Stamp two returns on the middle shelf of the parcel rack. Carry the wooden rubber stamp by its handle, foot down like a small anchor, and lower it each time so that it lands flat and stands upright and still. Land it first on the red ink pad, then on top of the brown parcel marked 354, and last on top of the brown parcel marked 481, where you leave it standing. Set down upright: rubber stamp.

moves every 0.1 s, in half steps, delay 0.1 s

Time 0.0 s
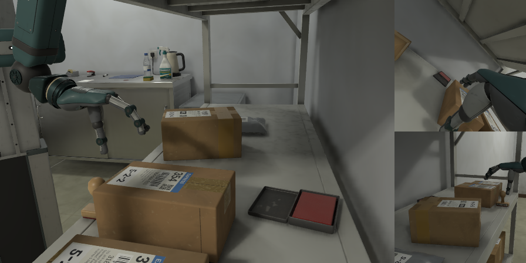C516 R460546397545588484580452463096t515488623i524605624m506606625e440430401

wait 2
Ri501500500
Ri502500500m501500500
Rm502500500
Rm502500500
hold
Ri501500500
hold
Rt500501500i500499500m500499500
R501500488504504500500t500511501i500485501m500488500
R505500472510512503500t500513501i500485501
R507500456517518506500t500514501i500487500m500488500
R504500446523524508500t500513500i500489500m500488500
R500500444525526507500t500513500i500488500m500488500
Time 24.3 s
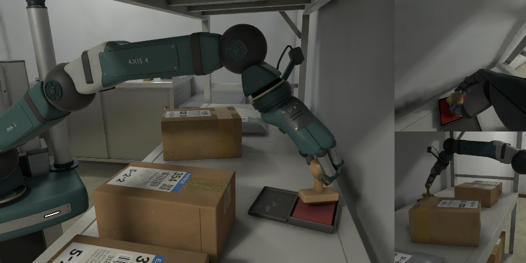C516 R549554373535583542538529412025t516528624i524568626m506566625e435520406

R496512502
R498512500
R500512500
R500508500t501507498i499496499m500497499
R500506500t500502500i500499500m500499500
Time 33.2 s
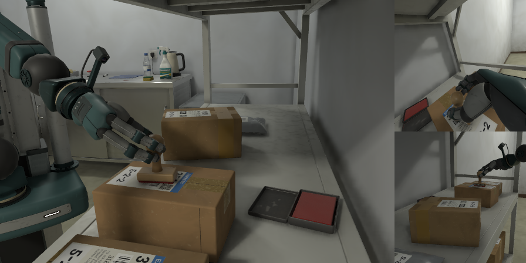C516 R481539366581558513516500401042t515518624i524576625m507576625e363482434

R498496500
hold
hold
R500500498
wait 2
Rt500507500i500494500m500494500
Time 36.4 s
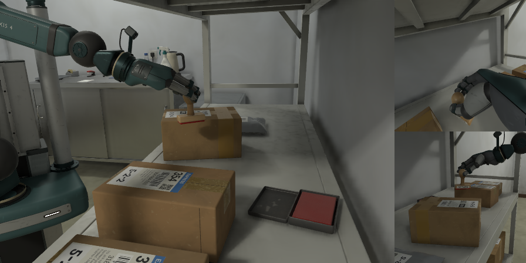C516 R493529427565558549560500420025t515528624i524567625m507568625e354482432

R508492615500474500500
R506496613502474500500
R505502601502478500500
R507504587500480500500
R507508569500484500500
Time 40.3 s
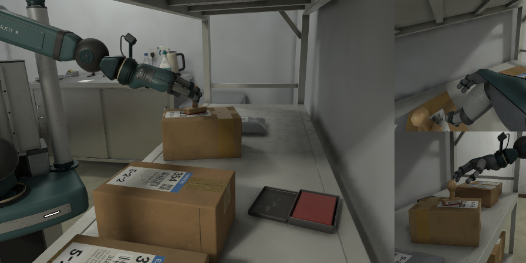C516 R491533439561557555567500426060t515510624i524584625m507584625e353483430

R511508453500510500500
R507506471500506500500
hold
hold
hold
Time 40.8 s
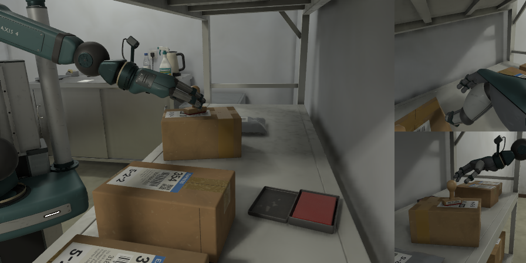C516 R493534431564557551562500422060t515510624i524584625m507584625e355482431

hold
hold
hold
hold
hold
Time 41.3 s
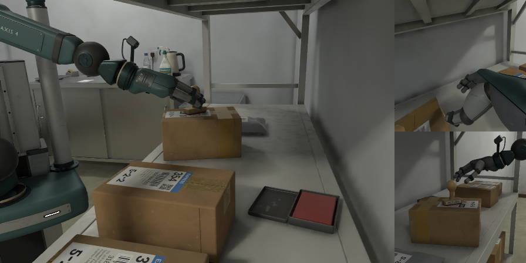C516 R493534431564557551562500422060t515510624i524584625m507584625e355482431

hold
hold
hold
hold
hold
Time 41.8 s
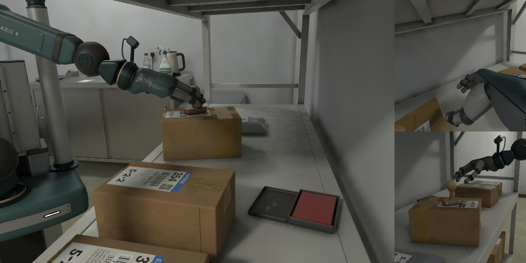C516 R493534431564557551562500422060t515510624i524584625m507584625e355482431

done
